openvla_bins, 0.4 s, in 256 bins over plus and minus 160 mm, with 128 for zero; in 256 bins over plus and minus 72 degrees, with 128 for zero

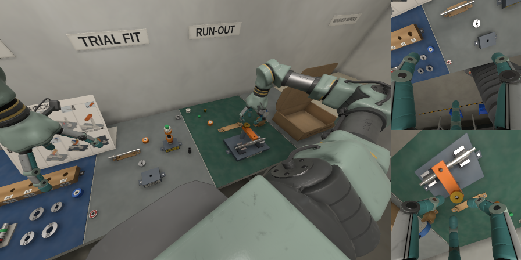R 276 -55 667, -1 68 73, -77 -47 43, 48, tips 0 -34 146, 23 20 145, -29 11 145. L -366 77 369, -1 68 73, 83 -40 38, 142, tips 0 82 147, 71 -41 147, -71 -41 147. Base. Camera 615, 0 -68 -73

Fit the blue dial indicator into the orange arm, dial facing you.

158 97 132 128 83 79 93 128 128 128 130 127 128 130 129 128 128 128 128 128 128 128 255 128 128 128 128 128 128 128 128 128 128 128 128
